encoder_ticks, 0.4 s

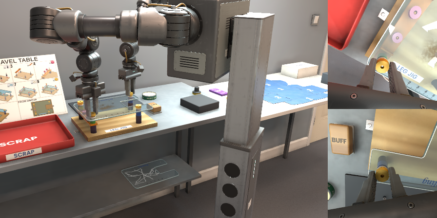R joints 106 -1 -134 105 -44 5 -162, 460 -64 959, 0 0 -100, 11 99 0, 25. L joints 92 34 -112 117 -71 -8 161, 442 231 959, 0 0 -100, -20 -98 0, 24. Torso joints 839. Base. Camera -404 1159 1453, 45 -82 -36, -87 -49 2
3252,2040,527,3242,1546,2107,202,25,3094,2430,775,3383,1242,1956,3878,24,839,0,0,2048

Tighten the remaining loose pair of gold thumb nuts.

3202,2073,601,3225,1456,2085,574,17,3102,2426,751,3377,1266,1956,3469,18,840,0,0,2048
